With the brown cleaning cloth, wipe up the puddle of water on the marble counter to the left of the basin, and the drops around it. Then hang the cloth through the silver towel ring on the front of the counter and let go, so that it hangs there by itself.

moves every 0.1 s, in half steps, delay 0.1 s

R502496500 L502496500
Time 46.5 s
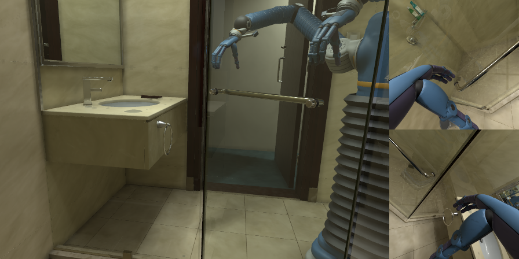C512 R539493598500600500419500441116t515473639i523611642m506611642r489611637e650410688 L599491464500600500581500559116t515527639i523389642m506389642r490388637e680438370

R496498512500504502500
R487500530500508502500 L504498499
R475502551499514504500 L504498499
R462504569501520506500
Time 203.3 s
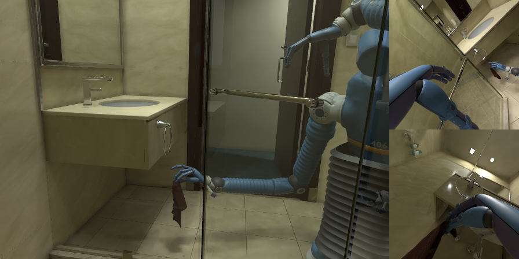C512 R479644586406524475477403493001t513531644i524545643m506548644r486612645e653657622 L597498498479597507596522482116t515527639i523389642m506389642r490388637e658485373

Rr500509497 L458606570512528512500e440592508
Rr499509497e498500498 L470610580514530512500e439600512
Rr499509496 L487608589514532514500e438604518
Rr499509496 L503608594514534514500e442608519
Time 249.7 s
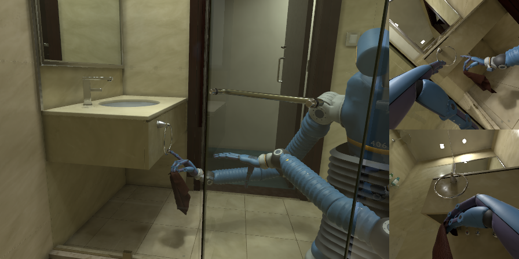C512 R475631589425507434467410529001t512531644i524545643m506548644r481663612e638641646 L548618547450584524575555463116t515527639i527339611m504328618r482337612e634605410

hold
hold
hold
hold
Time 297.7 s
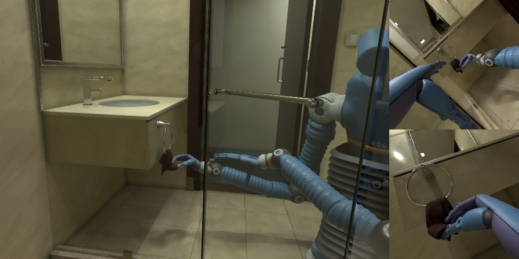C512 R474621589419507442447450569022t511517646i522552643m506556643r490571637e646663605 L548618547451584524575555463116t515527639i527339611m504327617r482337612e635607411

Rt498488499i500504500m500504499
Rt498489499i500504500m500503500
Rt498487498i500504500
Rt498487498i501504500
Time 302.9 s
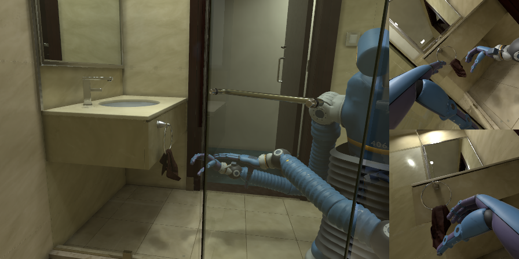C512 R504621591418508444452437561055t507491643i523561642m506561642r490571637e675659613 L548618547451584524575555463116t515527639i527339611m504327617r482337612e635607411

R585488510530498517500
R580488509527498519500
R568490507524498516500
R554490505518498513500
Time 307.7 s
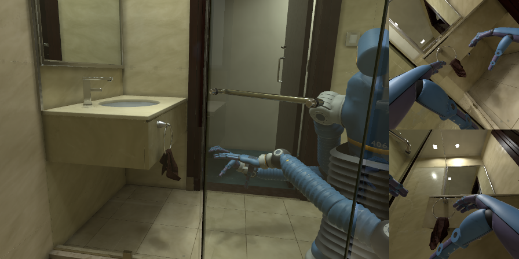C512 R530619594417510446465414537116t515473638i523611643m506611642r490612637e700643633 L548618547451584524575555463116t515527639i527339611m504327617r482337612e635607411

hold
hold
hold
hold
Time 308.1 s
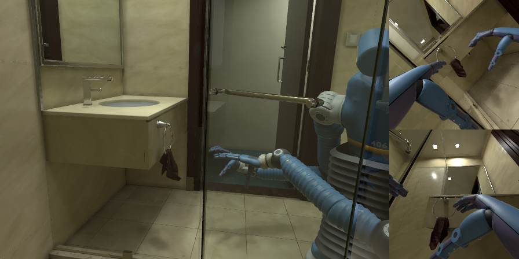C512 R530619594417510446465414537116t515473638i523611643m506611642r490612637e700643633 L548618547451584524575555463116t515527639i527339611m504327617r482337612e635607411

hold
hold
hold
hold
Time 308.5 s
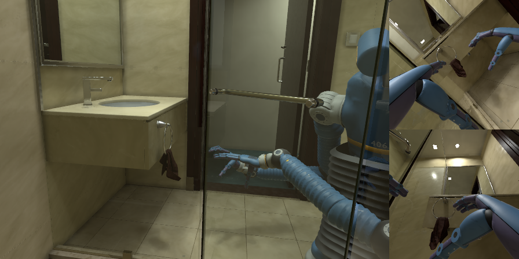C512 R530619594417510446465414537116t515473638i523611643m506611642r490612637e700643633 L548618547451584524575555463116t515527639i527339611m504327617r482337612e635607411

hold
hold
hold
hold
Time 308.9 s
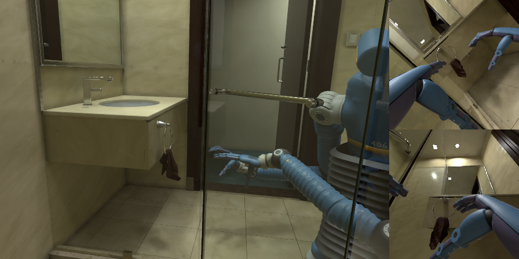C512 R530619594417510446465414537116t515473638i523611643m506611642r490612637e700643633 L548618547451584524575555463116t515527639i527339611m504327617r482337612e635607411

hold
hold
hold
hold
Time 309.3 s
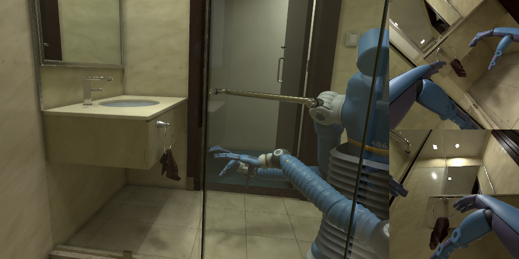C512 R530619594417510446465414537116t515473638i523611643m506611642r490612637e700643633 L548618547451584524575555463116t515527639i527339611m504327617r482337612e635607411

hold
hold
hold
hold
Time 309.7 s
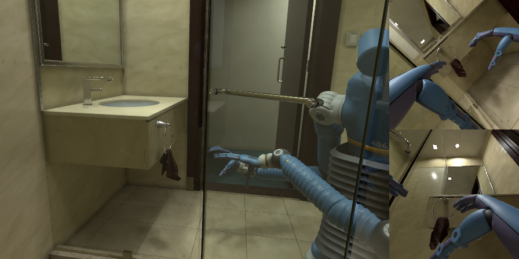C512 R530619594417510446465414537116t515473638i523611643m506611642r490612637e700643633 L548618547451584524575555463116t515527639i527339611m504327617r482337612e635607411

hold
hold
hold
hold
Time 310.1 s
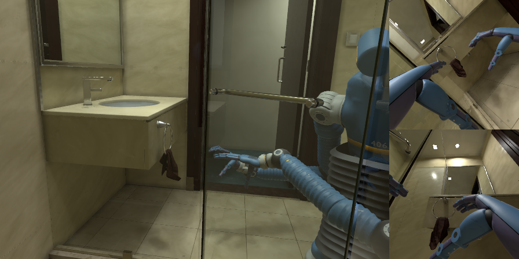C512 R530619594417510446465414537116t515473638i523611643m506611642r490612637e700643633 L548618547451584524575555463116t515527639i527339611m504327617r482337612e635607411

hold
hold
hold
hold
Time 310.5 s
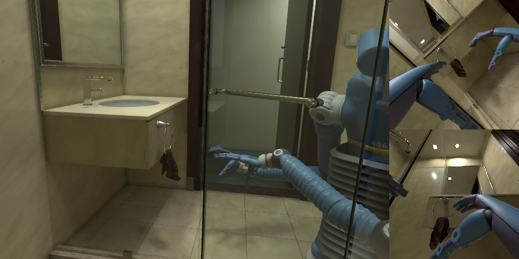C512 R530619594417510446465414537116t515473638i523611643m506611642r490612637e700643633 L548618547451584524575555463116t515527639i527339611m504327617r482337612e635607411

hold
hold
hold
hold
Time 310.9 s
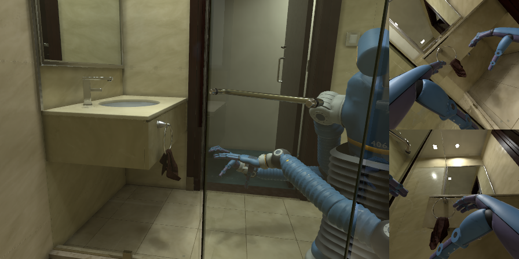C512 R530619594417510446465414537116t515473638i523611643m506611642r490612637e700643633 L548618547451584524575555463116t515527639i527339611m504327617r482337612e635607411

hold
hold
hold
hold
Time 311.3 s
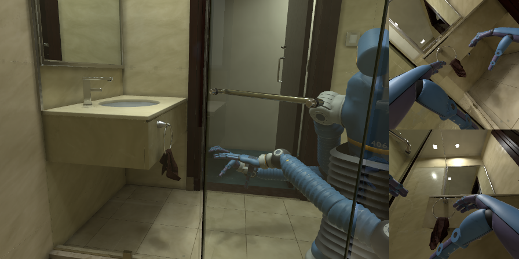C512 R530619594417510446465414537116t515473638i523611643m506611642r490612637e700643633 L548618547451584524575555463116t515527639i527339611m504327617r482337612e635607411

hold
hold
hold
hold
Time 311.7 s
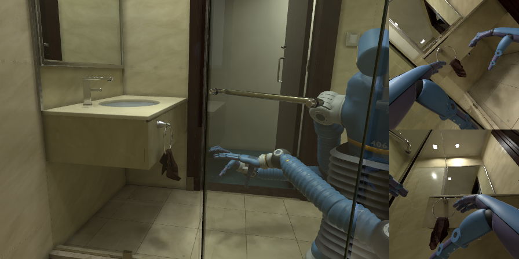C512 R530619594417510446465414537116t515473638i523611643m506611642r490612637e700643633 L548618547451584524575555463116t515527639i527339611m504327617r482337612e635607411

hold
hold
hold
hold
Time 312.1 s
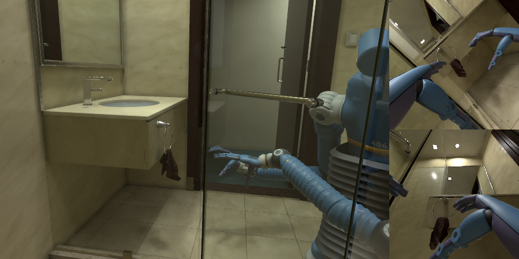C512 R530619594417510446465414537116t515473638i523611643m506611642r490612637e700643633 L548618547451584524575555463116t515527639i527339611m504327617r482337612e635607411

hold
hold
hold
hold
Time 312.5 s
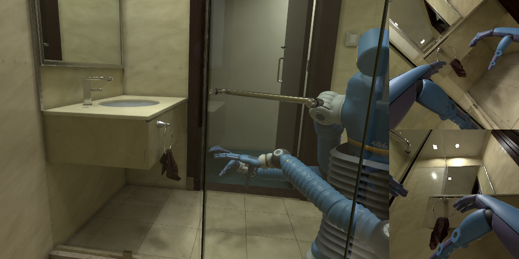C512 R530619594417510446465414537116t515473638i523611643m506611642r490612637e700643633 L548618547451584524575555463116t515527639i527339611m504327617r482337612e635607411

hold
hold
hold
hold
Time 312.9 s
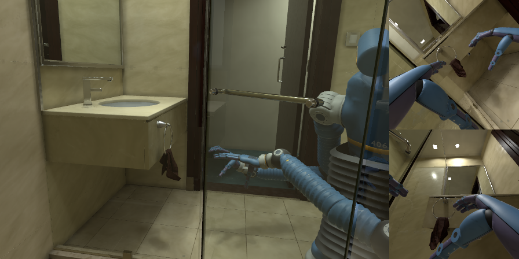C512 R530619594417510446465414537116t515473638i523611643m506611642r490612637e700643633 L548618547451584524575555463116t515527639i527339611m504327617r482337612e635607411

hold
hold
hold
hold
